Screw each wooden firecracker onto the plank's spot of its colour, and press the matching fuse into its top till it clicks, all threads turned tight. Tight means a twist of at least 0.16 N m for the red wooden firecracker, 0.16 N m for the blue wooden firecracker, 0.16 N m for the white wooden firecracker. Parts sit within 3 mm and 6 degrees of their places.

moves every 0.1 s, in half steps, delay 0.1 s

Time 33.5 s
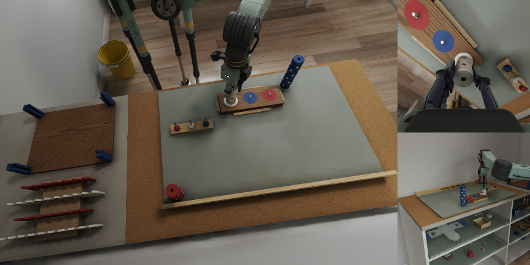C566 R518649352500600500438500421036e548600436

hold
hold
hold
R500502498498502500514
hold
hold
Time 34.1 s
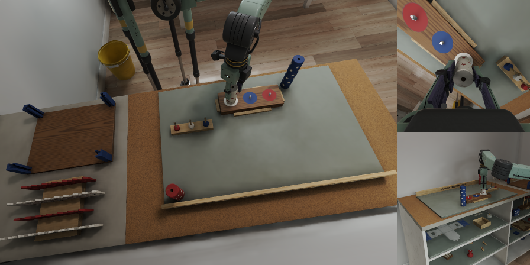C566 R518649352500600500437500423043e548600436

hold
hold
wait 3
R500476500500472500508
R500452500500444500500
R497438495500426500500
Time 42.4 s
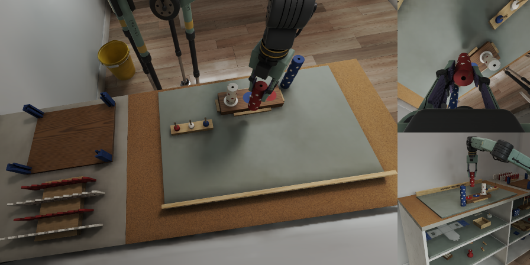C566 R537626339500600500418500557036e540577426

R574508580e506516574
R564512568500496500500
R551518555
R529522531
R512526512
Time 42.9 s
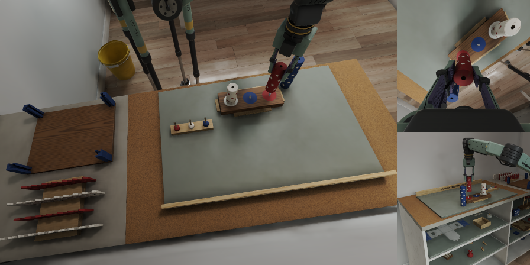C566 R554630357500600499416500554036e542581445

R502518502
hold
hold
hold
hold
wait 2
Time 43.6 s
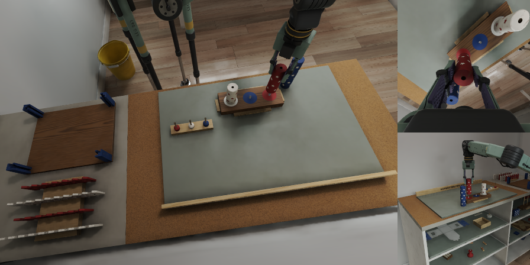C566 R555633358500600500416500554036e543583447

R502512498
R503526496
R503530496
R500526498
R500514500
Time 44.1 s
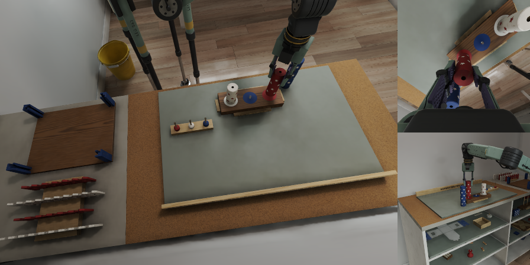C566 R555637357500600500416500554036e543585446

hold
hold
hold
R500506500
R500510500500506500500
R500508500500546500500
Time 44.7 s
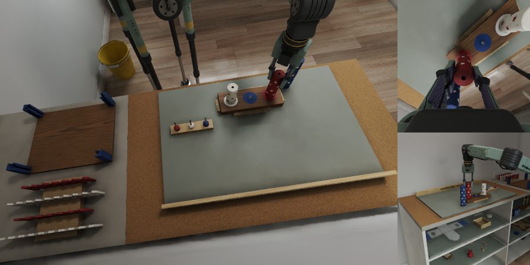C566 R555640357500600500416500554036e544586447

R500502500500588498500
R500502500500606500500
R500502500500612500500e511532496
R500502500500614500500
R500502500500612500500
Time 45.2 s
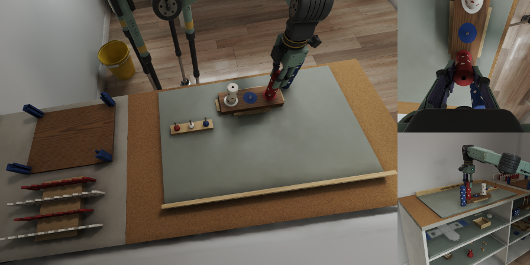C566 R555640357500600500484500599036e546592446

R500502500500614500500
R500502500500612500500e500500500
R500502500500612500500
R500502500500612500500
R500502500500614500500e500502498
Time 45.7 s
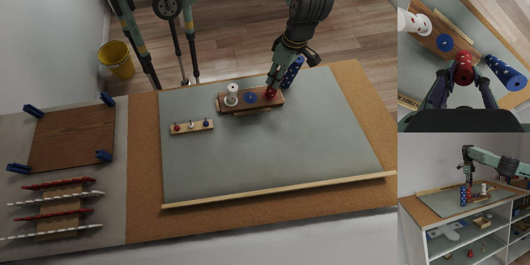C566 R555640357500600500577500563036e547595446

R498502500500612500500e496486501
R498502500500614498500
R498502500500614500500e502508498
R498502500500614500500e500496502
R498502500500612500500
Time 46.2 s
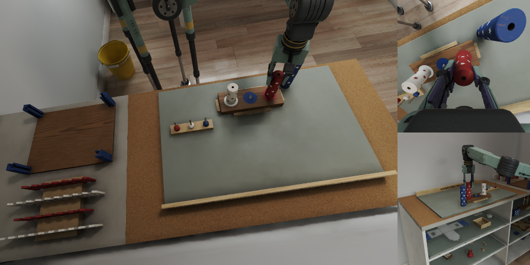C566 R555640357500600500594500466036e547595445

R498502500500614500500
R498502500500614500500e498494502
R498502500500614500500e495486503
R498502500500612500500
R498502500500612500500e504514501
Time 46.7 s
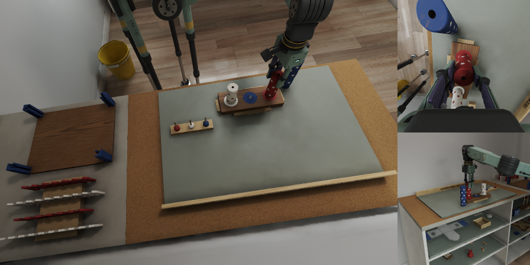C566 R555640357500600500518500402036e546594446

R498502500500612500500e499496504
R498502500500614500500
R498502500500608500500
R498502500500568500500
R498502500500524500500
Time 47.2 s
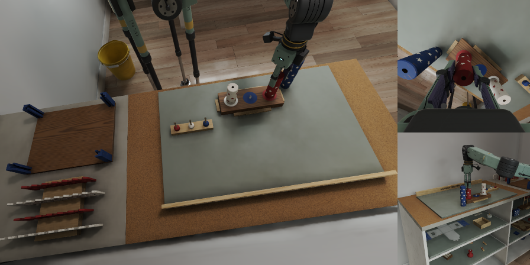C566 R555640357500600500428500431036e547596445

hold
hold
R498502500500498500510
R498502500500490500508
R500500500500454500500
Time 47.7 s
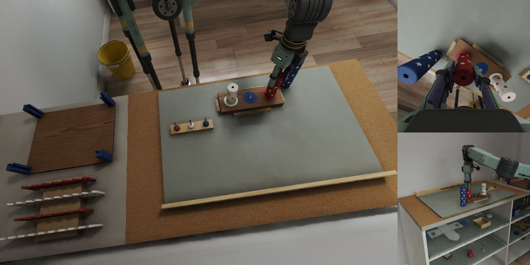C566 R555640357500600500425500433040e547597445

R500498500500412500500
R500500500500392500500e491468505
R502500500500388500500
R502498500498386500500
R500498500498388500500
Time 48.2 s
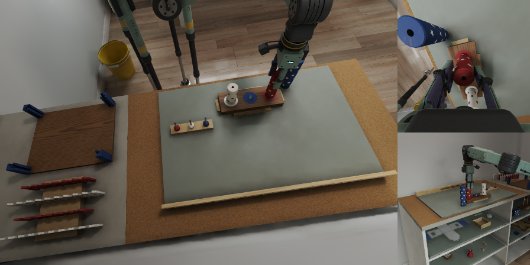C566 R555640357500600500501500400044e545591446

R500500500500388500500
R500500500500388500500
R500500500500388500500e494482501
R500500500500386500500e500500500
R500500500500388500500
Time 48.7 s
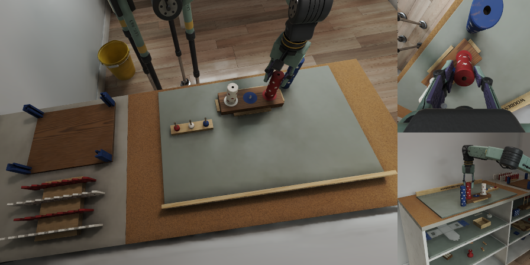C566 R555640357500600500586500450044e543585447

R500500500500388500500e500498502
R500498500500386500500e502504502
R500500500500386500500
R500500498500388500500e500502500
R500500500500390500500e502504502
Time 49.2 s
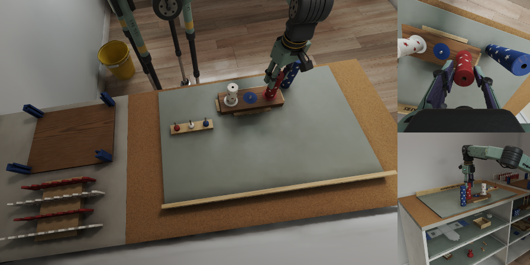C566 R555640357500600500587500549044e543584446

R500500500500388500500e502506500
R500500500500386500500e500502500
R498500500500386500500
R500500500500388500500e502504500
R500498500500388500500
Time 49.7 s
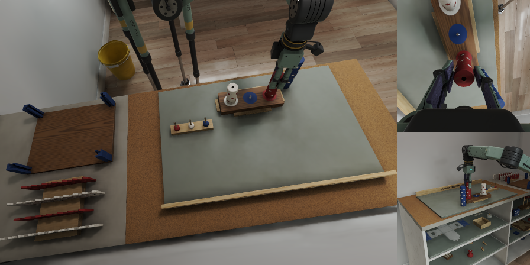C566 R555640357500600500502500600044e543584447

R500500500500386500500e498494500
R500500500500388500500e502504500
R500500500500394500500
R500500500500432500500
hold
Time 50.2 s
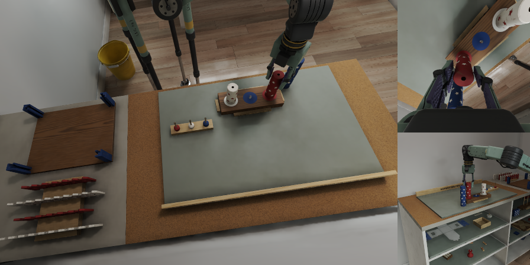C566 R555640357500600500418500557044e543584447

hold
hold
R500500500500500500486
R500500500500508500500
R500502500500548500500e508522499
R500502500500588500500
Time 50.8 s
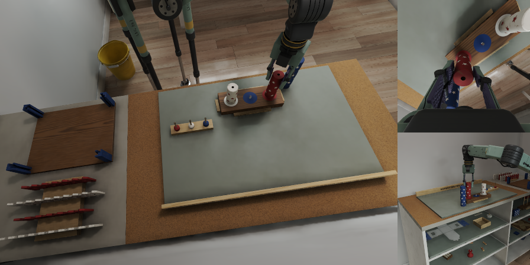C566 R555640357500600500419500558037e543584447

R500502500500610500500
R500502500500612500491
R500502500500614500500
R500502500500612500500
R500502500500614500500
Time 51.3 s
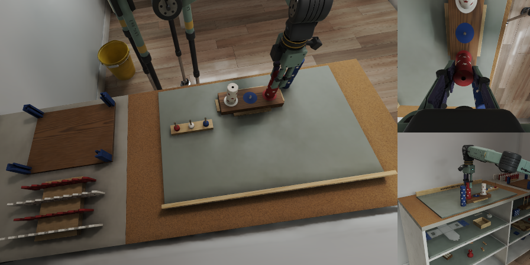C566 R555640357500600500494500600036e545590446

R500502500500614500500
R500502500500614500500
R498502500500612500500e500500498
R498502500500612500500
R498502500500614500500
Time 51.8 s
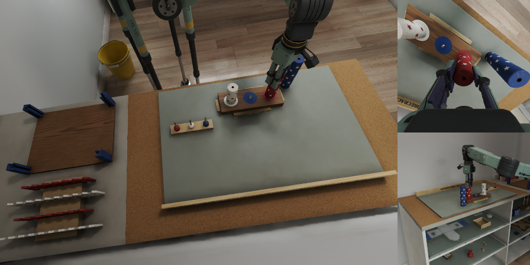C566 R555640357500600500583500556036e547595446

R498502500500612500500e498494500
R498502500500614500500
R498504500500614500500
R498504500500616500500e500498500
R498504500500612500500e496482501
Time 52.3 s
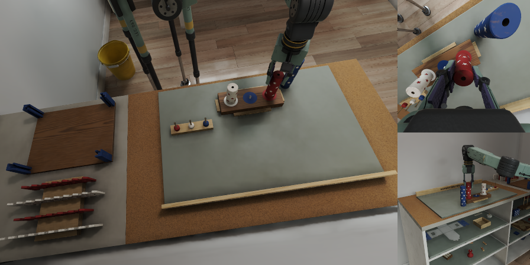C566 R555640357500600500590500456036e547596446

R498504500500612500500
R498504500500614500500
R498504500500614500500e500498502
R498504500500612500500
R498504502500614500500
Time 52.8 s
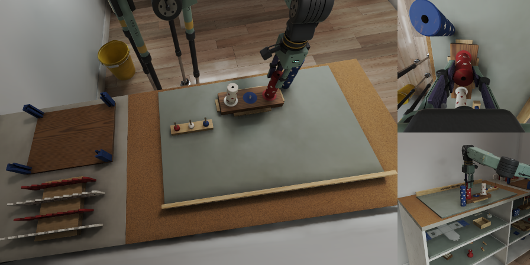C566 R555640357500600500508500400036e547595445

R498504502500612500500e499500504
R498504502500604500500e495484505
R498504502500566500500
R500504502500524500500
hold
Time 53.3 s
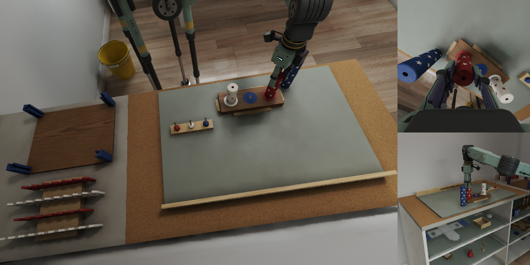C566 R555640357500600500426500433036e546594446

hold
R500504502500498500510
R500504502500492500508
R500504502500452500500
R500500500500410500500
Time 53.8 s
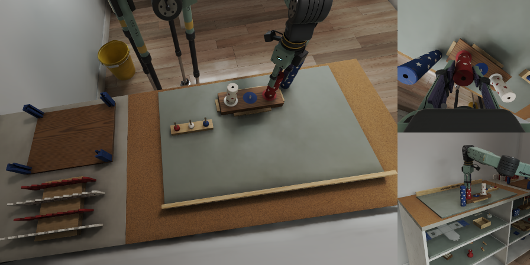C566 R555641357500600500426500433039e546594446

R500498500500392500500
R500500500500386500500
R500500500500388500500
R500500500500390500500e489468502
R500498500498388500500
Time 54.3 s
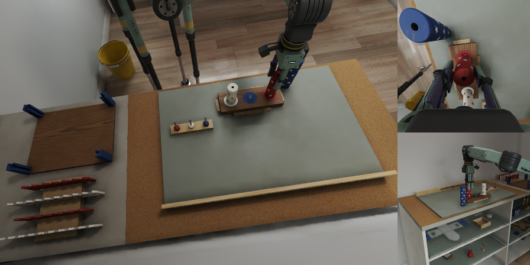C566 R555641357500600501511501401044e545588446

R500498500498388500500e497492504
R500500500500386500500
R500502500500388502500e498494500
R500500500500388500500e502506500
R500500500500388500500
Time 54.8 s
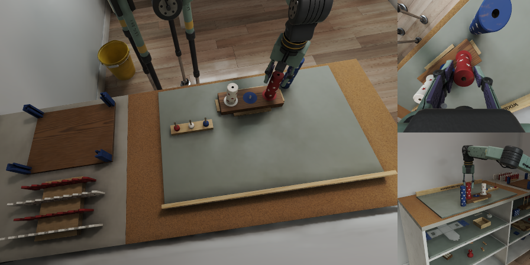C566 R555641357500600500591500459044e543584447

R500500500500388500500e500500500
R500498500500386500500e500502500
R500500500500386500500e500500500
R500500500500386500500e502506500
R498500500500388500500
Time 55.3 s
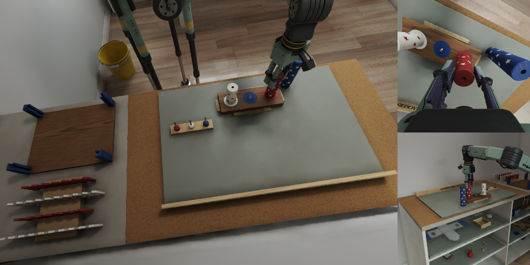C566 R555641357500600500581500558044e543584447

R500500500500386500500e500500500
R500498500500386500500e502504500
R500500500500388500500
R500500500500390500500e500500500
R500500500500388500500e502506500
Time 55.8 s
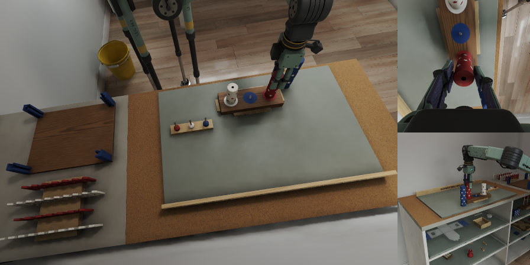C566 R555640357500600500491500600044e543584447

R500502500500386500500e502508498
R500500500500396500500e502504498
R500498500500432500500
R500500500500476500500
hold
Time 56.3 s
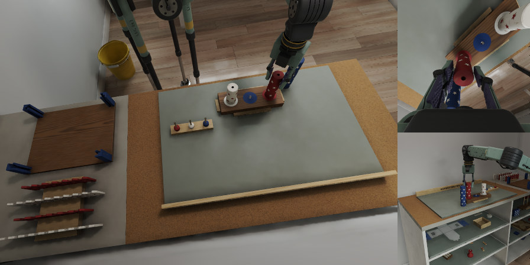C566 R555640357500600500416500553044e543585447

hold
R500500500500500500486
R500500500500508500500
R500500500500548500500
R500500500500588500500
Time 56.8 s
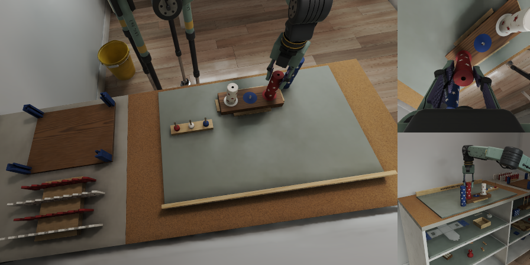C566 R555640357500600500416500555037e543585447

R500500500500608500500
R500500500500612500500
R500500500500614500492e511536496
R500500500500614500500
R500500500500612500500
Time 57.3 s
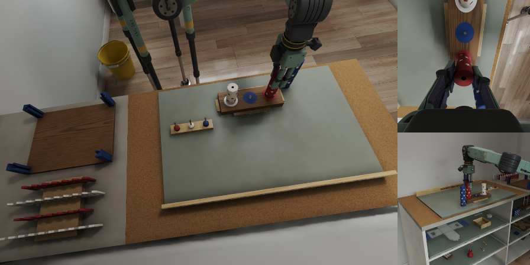C566 R555641357500600500495500600036e546592446

R500500500500614500500
R500500500500612500500e500500500
R500502500500612500500e498492500
R500502500500612500500
R500502500502614500500e500500498
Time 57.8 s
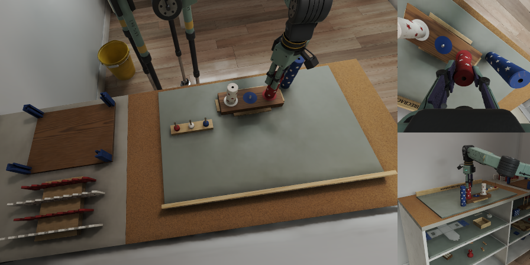C566 R555641357500600500583500556036e546595446

R500502500502614500500e498490500
R500502500500612500500
R500502500500612500500
R500502500500612500500e498494500
R500502500500610500500
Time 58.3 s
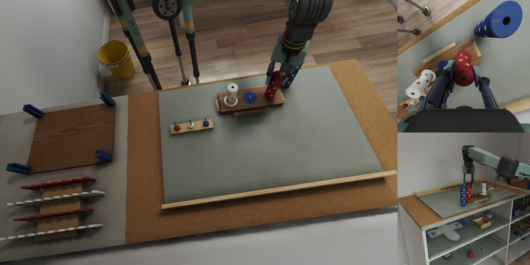C566 R555641357500600500589500455036e547596445

R500502500500612500500
R500502500500612500500e500498500
R500502500500614500500e497488504
R500502500500612500500
R500502500500614500500
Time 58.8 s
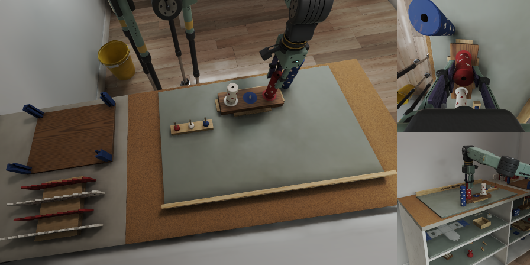C566 R555641357500600500508500400036e547595446

R498502500500614500500e498494502
R498502500500606500500
R500502500500566500500e500498502
R500502500500524500500
hold
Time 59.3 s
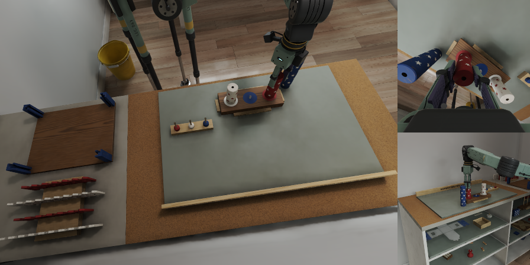C566 R555641357500600500426500433036e547595446

hold
R498502500500498500510
R498502500500490500508
R500502500500454500500
R502498500500412500500
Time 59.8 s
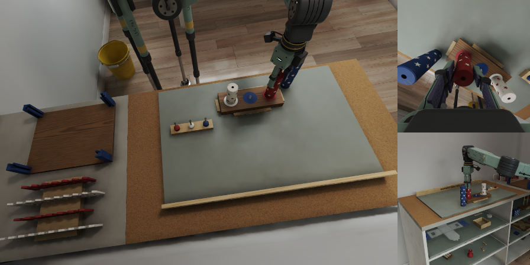C566 R555641357500600500429500429044e546594446

R500498500500390500500
R500500500500388500500
R500500500500388500500
R500500500500388500500
R500498500500386500500
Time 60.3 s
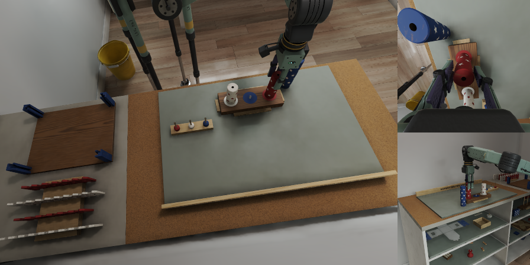C566 R555641357500600500510500401044e545589446

R500498500500388500500
R500500500500388500500e496492501
R500500500500388498500
R500500500500388500500e500500502
R500498500500386500500e502504502
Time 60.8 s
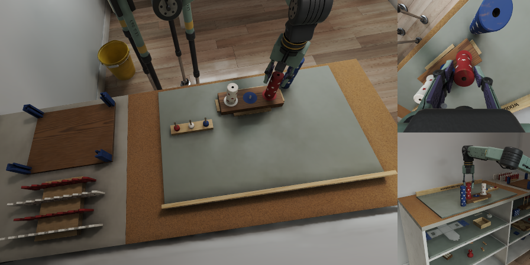C566 R555641357500600500591500459044e543584446

R500500500500388500500e502504500
R500502500500386500500e502506500
R500500500500388500500
R500500500500386500500e500500500
R500498500500388500500e502506500
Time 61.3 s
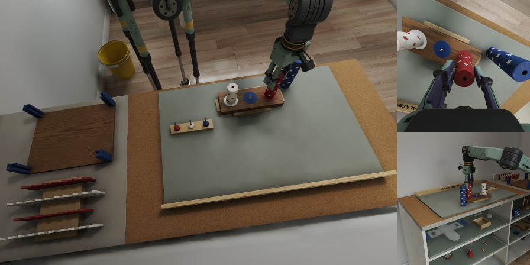C566 R555641357500600500581500558044e543584447

R500500500500388500500
R500500500500386500500e500500500
R500500500500388500500e502504500
R500502500500386500500e504508499
R500500500500386500500e502504498
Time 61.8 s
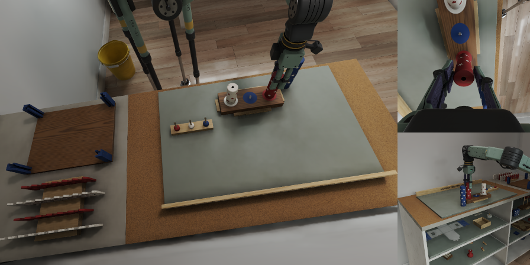C566 R555641357500600500492500600044e543585447

R498500500500390500500
R500498500500394500500
R500498500500432500500
R500500500500476500500
hold
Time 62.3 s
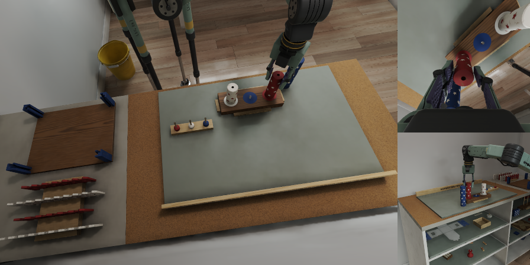C566 R555641357500600500416500555044e542581447

hold
R500500500500502500486
hold
hold
hold
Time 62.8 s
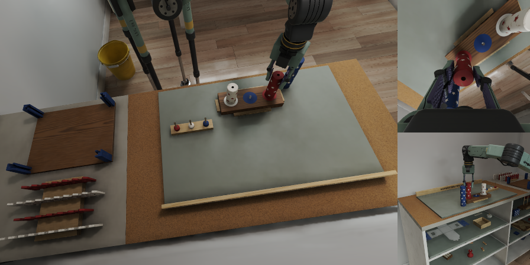C566 R555641357500600500415500553037e542581447

hold
hold
R500500500500500500492
hold
hold
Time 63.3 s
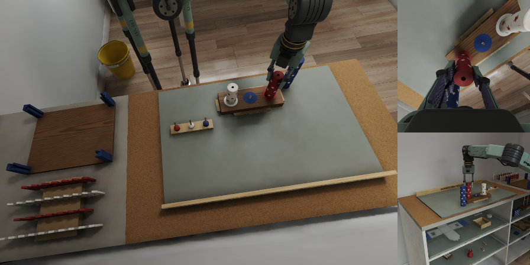C566 R555641357500600500416500554036e542581447

R500500500500544500500
R500500500500588500500
R500500500500604500500e512534500
R500500500500606500500
R500500500500608500500
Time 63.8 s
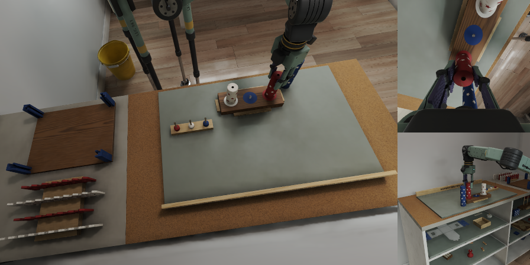C566 R555641357500600500461500592036e544585447

R500500500500606500500
R500500500500608500500
R500502500500606500500
R500502500500606500500
R500502500500608500500
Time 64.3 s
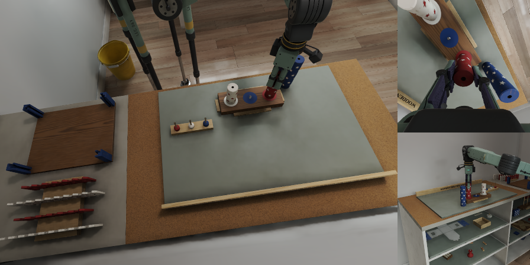C566 R555641357500600500556500583036e546593446

R498502500500606500500e503510496
R498502500500608500500e500500498
R498502500500608500500
R498502500500608500500
R498502500500610500500e498492500
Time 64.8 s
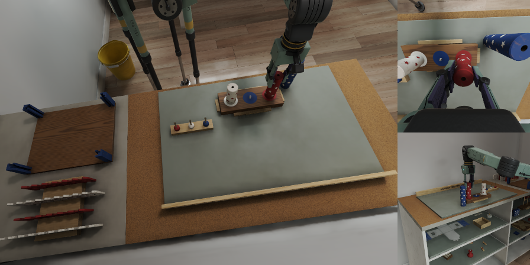C566 R555641357500600500600500500036e547596446

R498502500500608500500
R498502500500608500500
R498502500500606500500
R498502500500606500500e497490504
R498502500500604500500e495482503
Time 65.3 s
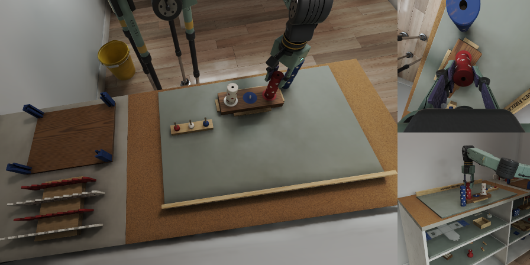C566 R555641357500600500555500416036e547598445

R498502500500596500500
R498502500500582500500
R500502502500564500500
R500502500500548500500
R500502500500528500500
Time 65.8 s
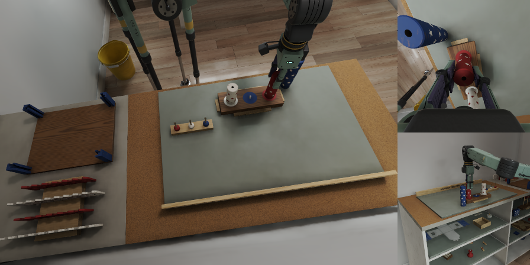C566 R555641357500600500486500401037e547597446

hold
hold
hold
hold
R498502502500502500514
Re497488504
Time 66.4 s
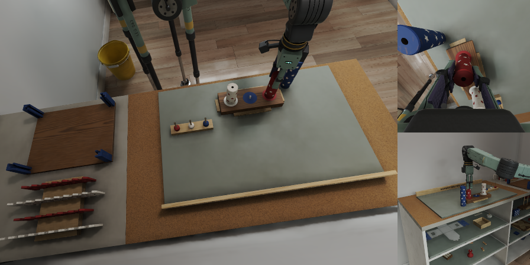C566 R555641357500600500478500403036e547598445

hold
hold
hold
hold
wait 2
R502490500500474500508
